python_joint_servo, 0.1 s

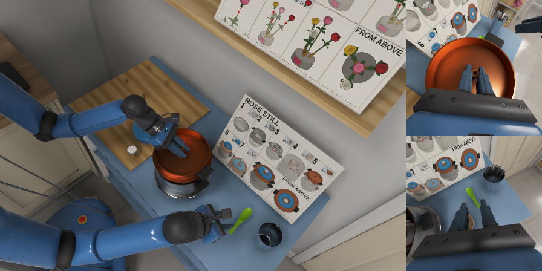R joints 18 9 106 14 -73 162, 613 -340 185, 69 1 -72, 1 -100 0, 30. L joints -25 16 102 15 -76 160, 581 -80 217, 49 -51 -71, -72 -69 -1, 16. Torso joints 754. Base. Camera 389 -522 1050, 28 47 -83, 90 -42 6
right.servo_j([0.321, 0.162, 1.846, 0.236, -1.281, 2.831])
right.gripper.move(0.030)
left.servo_j([-0.437, 0.274, 1.786, 0.262, -1.318, 2.797])
left.gripper.move(0.016)
torso.move(0.754)
base.move(0.000, 0.000, 0.000)

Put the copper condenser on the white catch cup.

right.servo_j([0.321, 0.161, 1.847, 0.236, -1.281, 2.831])
left.servo_j([-0.434, 0.251, 1.750, 0.275, -1.261, 2.782])
left.gripper.move(0.000)
